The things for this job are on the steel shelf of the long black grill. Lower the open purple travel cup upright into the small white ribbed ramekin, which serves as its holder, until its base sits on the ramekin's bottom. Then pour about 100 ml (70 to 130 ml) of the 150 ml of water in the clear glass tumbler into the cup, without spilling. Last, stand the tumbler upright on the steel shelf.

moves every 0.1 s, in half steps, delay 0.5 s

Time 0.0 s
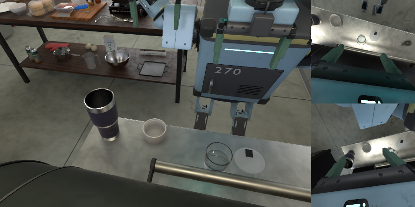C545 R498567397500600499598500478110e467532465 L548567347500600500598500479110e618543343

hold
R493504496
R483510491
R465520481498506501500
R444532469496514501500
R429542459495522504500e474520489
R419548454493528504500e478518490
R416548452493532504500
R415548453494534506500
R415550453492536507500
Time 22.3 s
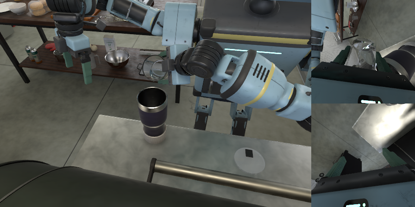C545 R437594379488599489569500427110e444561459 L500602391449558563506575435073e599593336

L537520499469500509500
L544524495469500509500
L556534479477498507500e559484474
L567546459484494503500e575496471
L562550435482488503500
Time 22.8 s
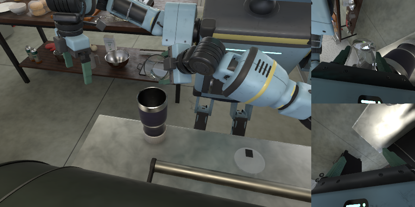C545 R437594379488599489569500427110e444561459 L501603391447562557504570428073e600590335

L551546420475484506500
L545546415470482505500
L543546414470482505500
L544546411470482505500
L544544411470482503500
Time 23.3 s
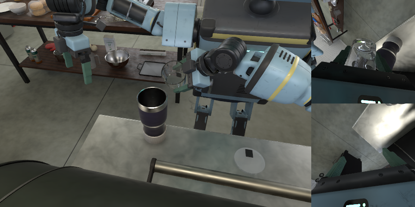C545 R437594379488599489569500427110e444561459 L515612386441570540502551414073e615585329

L544544411469482501500
L544544411471482501500
L545546413475482499500
L544550420479482500500
L535556437487484500500
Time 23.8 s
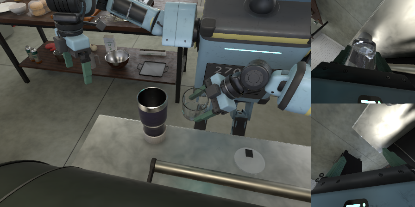C545 R437594379488599489569500427110e444561459 L529626363433574510515526405073e634586324

L525562457496490499500
L513556475500494500500
L505548488
L501536498
L500528500e498514501
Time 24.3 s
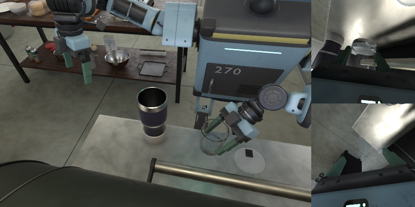C545 R437594379488599489569500427110e444561459 L541639339434572479531502405073e649592324

L500518500
L501510502
hold
hold
hold
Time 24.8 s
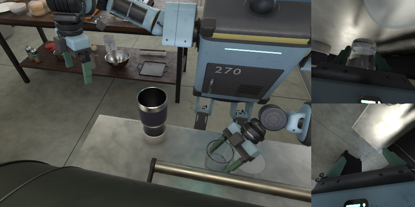C545 R437594379488599489569500427110e444561459 L545654333435572475536500407073e653602325

hold
L500502500500500500537
hold
hold
hold
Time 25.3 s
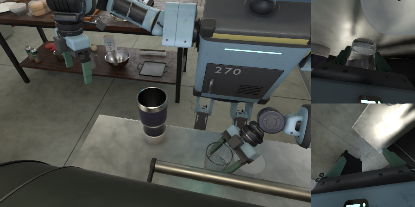C545 R437594379488599489569500427110e444561459 L545656333435572475536500407073e653603325

hold
hold
L504494501
L512486505
L526472511
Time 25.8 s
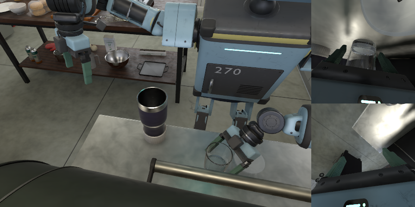C545 R437594379488599489569500427110e444561459 L545657333436572475536500407102e653603325

L541454517
L548440519
L547430517
L540428515
L531430512
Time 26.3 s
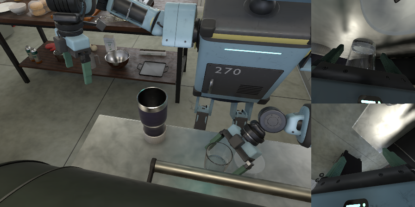C545 R437594379488599489569500427110e444561459 L546655333435572475536500407110e654602325

L519442509
L512460507e512464507
L507478502
hold
L500500500
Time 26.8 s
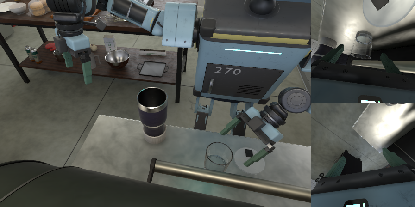C545 R437594379488599489569500427110e444561459 L558638338435572475537500407110e666591327

hold
hold
hold
hold
hold
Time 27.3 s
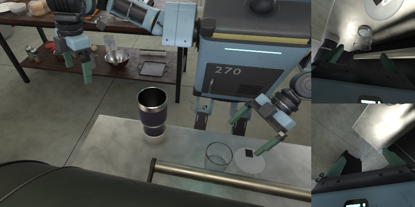C545 R437594379488599489569500427110e444561459 L561629339435572475537500407110e669583329

hold
hold
hold
hold
hold
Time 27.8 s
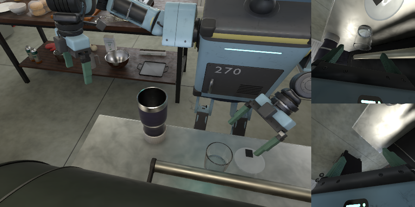C545 R437594379488599489569500427110e444561459 L561629339435572475537500407110e669583329

hold
hold
hold
hold
hold
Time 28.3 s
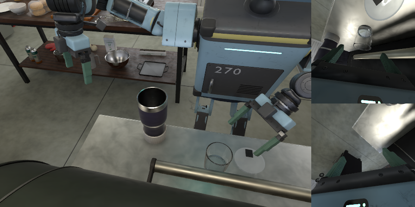C545 R437594379488599489569500427110e444561459 L561629339435572475537500407110e669583329

hold
hold
hold
hold
hold
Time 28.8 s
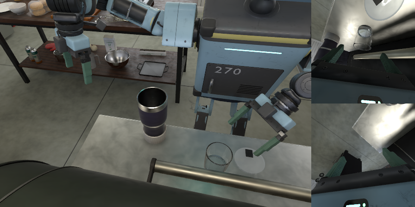C545 R437594379488599489569500427110e444561459 L561629339435572475536500407110e669583329

done
